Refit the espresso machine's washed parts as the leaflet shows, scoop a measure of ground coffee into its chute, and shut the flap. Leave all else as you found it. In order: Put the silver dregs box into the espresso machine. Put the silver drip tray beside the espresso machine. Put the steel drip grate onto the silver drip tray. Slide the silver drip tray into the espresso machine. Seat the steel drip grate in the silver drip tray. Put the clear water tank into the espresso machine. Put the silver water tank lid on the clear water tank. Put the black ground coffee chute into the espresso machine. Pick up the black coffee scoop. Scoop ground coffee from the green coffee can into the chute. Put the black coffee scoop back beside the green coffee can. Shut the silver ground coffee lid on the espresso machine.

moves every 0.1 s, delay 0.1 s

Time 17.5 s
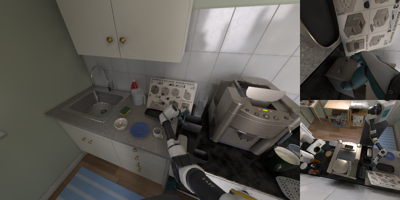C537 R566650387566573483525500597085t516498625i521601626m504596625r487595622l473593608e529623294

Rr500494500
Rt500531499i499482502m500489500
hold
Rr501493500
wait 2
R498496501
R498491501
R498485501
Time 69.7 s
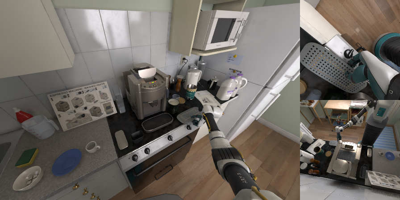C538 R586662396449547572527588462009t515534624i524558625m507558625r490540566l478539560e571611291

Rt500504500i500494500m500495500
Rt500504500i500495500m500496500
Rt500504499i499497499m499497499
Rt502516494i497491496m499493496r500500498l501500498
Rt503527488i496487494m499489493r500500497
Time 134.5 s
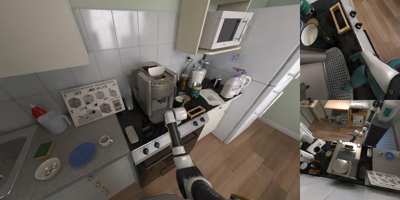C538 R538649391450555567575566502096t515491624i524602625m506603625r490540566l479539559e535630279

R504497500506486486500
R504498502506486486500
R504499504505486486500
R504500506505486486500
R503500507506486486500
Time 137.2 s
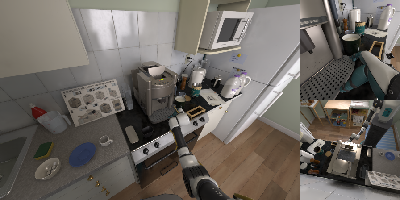C538 R546656404458574552571492570096t515491624i524602625m506602625r490540566l479539559e542629280

hold
hold
hold
R499503499
Rm499499500
R498503498
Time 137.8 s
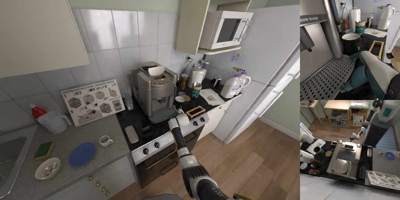C538 R546657405458574552571492570096t515491624i524602625m507603625r490540566l479539559e542629280

hold
R498503498m498500500
hold
Rm498499501
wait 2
R498502499499500501500m497499501
R498502500499500502500
R497502501
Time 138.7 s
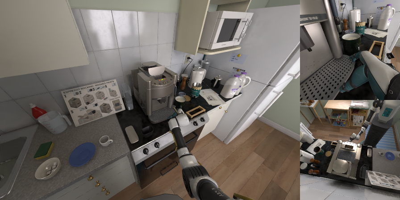C538 R546657405458574552571492569096t515491624i524602625m506602626r490540566l479539559e542629280

R497503502m498499500
R496503502
R496503502
Rt501501500
hold
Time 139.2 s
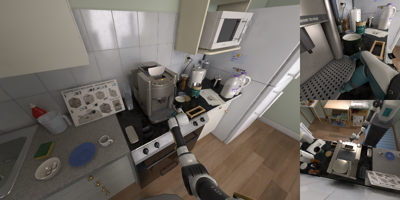C538 R545657407457574552572492569096t515491624i524602625m506602625r490540566l479539559e541629281

hold
Rm499499501
Rt501501501
hold
Rt501502500m500499500
R497503499
R497503500
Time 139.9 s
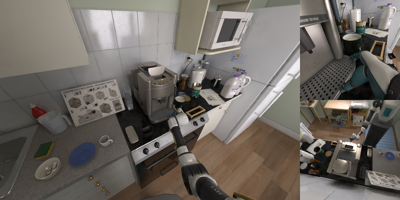C538 R545657407457574552572492569096t515491624i524602625m506603625r490540566l479539559e541628282

R497501500t500499500
R497501500
Rt499499500
R497502499
R497502499
hold
Rm500500501
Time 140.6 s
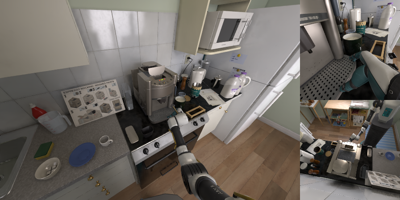C538 R545657407457574552572493569095t515492624i524602625m506602625r490540566l479539559e541628282

hold
Rm500501501
R497500498m499500500
R496493493
R494484486
R492475479
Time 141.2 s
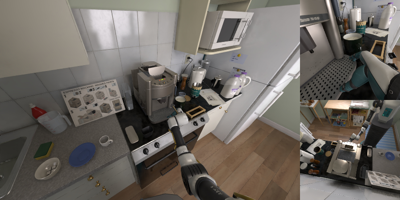C538 R544656406457574552572493569096t515492624i524602625m506603626r490540566l479539559e541628281

R490474474
R489478476499499499500
R488484479499497498500
R482490482498493496500
R476496481497489493500
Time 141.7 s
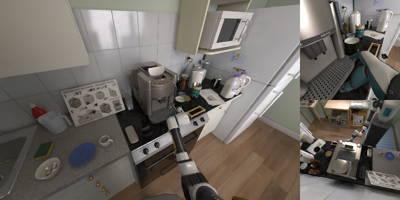C538 R540645395457575550570493571096t515492624i524602625m506603625r490540566l479539559e540633274

R472500481496486490500
R472502481496484489500
R473503481496483489500
R475504481497482490500
R477504482497482490500
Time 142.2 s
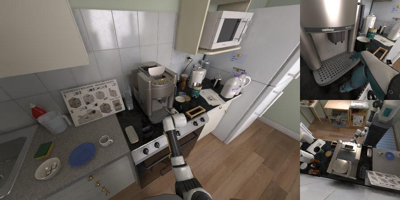C538 R528646386460585535549488587096t515492624i524602625m506603625r490540566l479539559e533634270

R479504482497483490500
R481503482497483490500
R483504481497483490500
R486503482497482490500
R488501482497482490500
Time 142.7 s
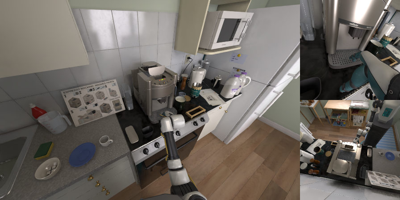C538 R519648377468593519519486597096t515492624i524602625m506603625r490540566l479539559e528635267

R491499482497483490500
R492496481497483490500
R495494481498483489500
R497490481498483489500
R500487480498484489500
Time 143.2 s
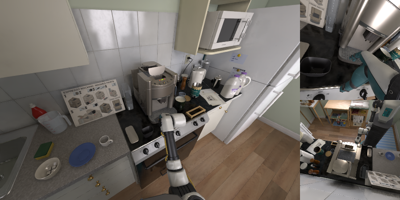C538 R517646368481598508487490599096t515492624i524602625m506603625r490540566l479539559e526635266

R502484480499484489500
R504484481499486489500
R504485483499488490500
R502490489500493494500
R499496495500497498500
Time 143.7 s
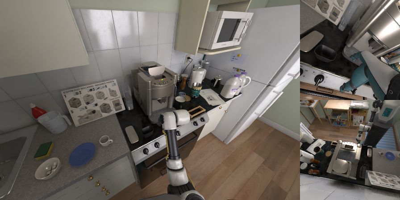C538 R520639359498600503463496593096t515492624i524602625m506603626r490540566l479539559e525634268

hold
hold
hold
hold
B500499503
B501495511
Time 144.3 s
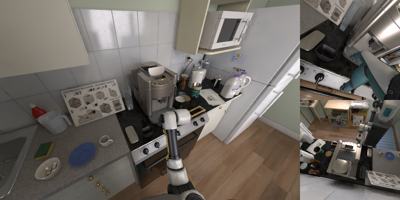C538 R520638358498600503462496592096t515492624i524602625m506603626r490540566l479539559e525634268

B502489523
B503483535
B505478546
R500501499 B506473556
B507468565
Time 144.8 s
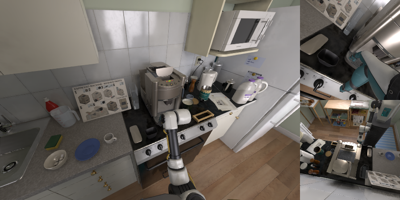C538 R521638359498600503462496592096t515492624i524602625m506603626r490540566l479539559e526634268

B508465572
B509464577
B510463581
B510462581
B509462579
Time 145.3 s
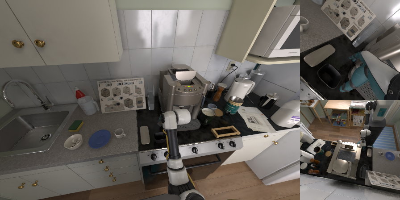C538 R520638360498600503462496592096t515492624i524602625m506603625r490540566l479539559e525634269

B508465574
B508467570
B508470563
B506474554
B505479544
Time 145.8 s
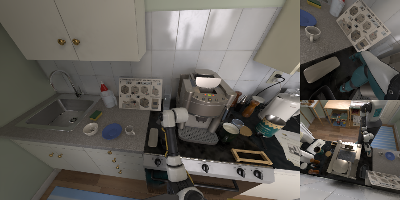C537 R519638363498600503462497592096t515492624i524602625m506603625r490540566l479539559e523633273

B503485532
R497500499 B502490521
hold
hold
hold
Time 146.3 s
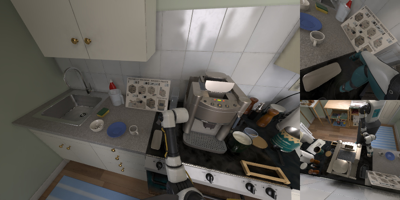C537 R519638363498600503462496592096t515492624i524602625m506603626r490540566l479539559e523633275

hold
hold
R499501501
B501503506
B503509518
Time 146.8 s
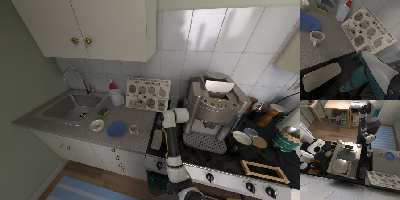C537 R519638363498600503462496592096t515492624i524602625m506603626r490540566l479539559e524633275

B505514529
B505514528
B503508516
hold
hold
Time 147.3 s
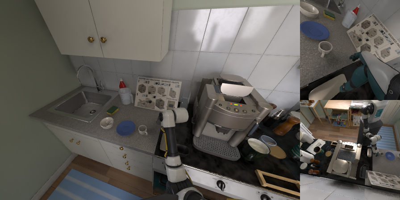C537 R520638362499600503462497592096t515492624i524602625m506603625r490540566l479539559e526633274

hold
hold
hold
hold
hold
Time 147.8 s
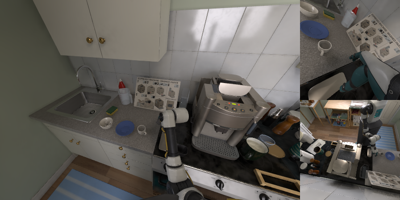C537 R519638363498600503462496592096t515492624i524602625m506603626r490540566l479539559e524633275

hold
hold
R498500500t500499500i500502499
Rt500492498i499509496m500505498r500499504l500499501
Rt500483492i498516491m499515492r498509529l501498514
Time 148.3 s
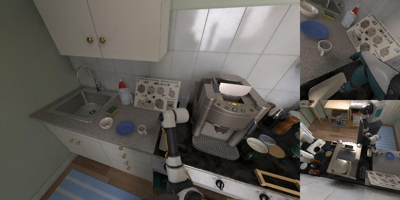C537 R519638362498600503462496592096t515491624i524603625m506603625r490540566l479539559e524633275

R497501502t502477486i498522486m499518489r496544547l497519540
Rt501481486i498520485m498518488r496581534l492562539
Rt498489491i499512490r498575510l488583509
Rt499496495m499509493r502542493l494562487
Rt500498497r502515493l499526483
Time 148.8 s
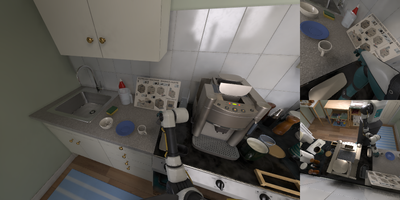C537 R519638363498600503462496592096t515465608i521629607m504626611r486619611l469609598e524633275

Rr501509495l501509491
R499500507501497498500t500507507i500488510m500489510r500492508l503488510
R501499517502493494500t500512510r500490509
R505497528503489490500i500487510m500488510r500487509l501488510
R507496535504487488500t500509505i500487508m500487508r500487508l500489507
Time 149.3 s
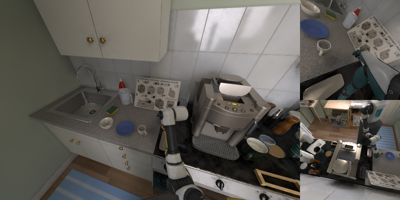C537 R520637367503600505456497590096t515472614i521619616m504620617r488619615l473607600e524632277

R509493538504485488500t500506503i500487507m500487507r500488506l500489506
R511489538505485487500t500504502i500487506m500487504r500488504
R514485539506485487500t500504502i500489503m500488501r500488501l500496502
R516483539506485487500t500506504i500491502m500489501r500489500l500498501
R518479540506486487500t500507504i500494500m500494500r500495500
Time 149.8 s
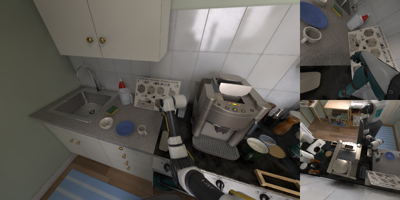C537 R526632385522596516434502575096t515482619i521600625m504600625r488599622l472596607e528624292

R520474540507486487500t500507503i500495500m500495500r500497500
R522470540507486487500t500513503m500497500
R524467539507486487500
R526467537507487488500t500509501r500499500
R529467535507487488500t500502500i500499500
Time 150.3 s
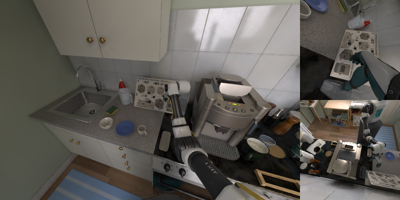C537 R538617405536587534419511558082t515496624i521594625m504593625r488594622l473595607e533609308

R534469533506487488500t500505501i500496500m500498500
R538473530504487487500t499500500i500499500m500499500
R540479526503487488500t500505500i500498500m500499500
R540486521502488489500t500500499i500502500m500501500
R536492515501490492500
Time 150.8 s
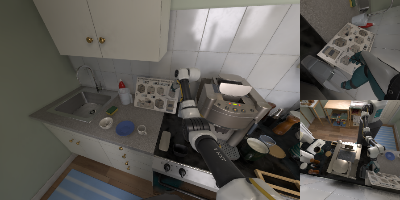C537 R557603420544575549412525540075t515502625i521591625m504592625r488594622l473595607e541590319

R530496510500492494500
R519499506500495496500
R508500504
hold
R498500501500500499500
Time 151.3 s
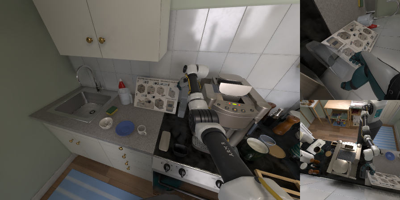C537 R568601424544572554411532532078t515500624i521593625m504593625r488594622l473595607e546580322

hold
hold
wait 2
R498501502
R497501503
R497501503
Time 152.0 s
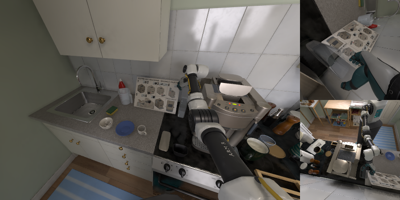C537 R568601424545571554411532532078t515500624i521593625m504593625r488594622l473595607e546580322

hold
hold
hold
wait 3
R499509498
R500518496499500500500
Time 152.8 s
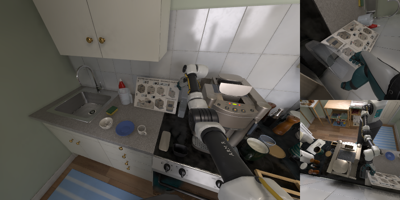C537 R568601425545571554411532532078t515500624i521593625m504593625r488594622l473595607e546579322

R500526496
R499527499
R498528500
R498526501
R498521501
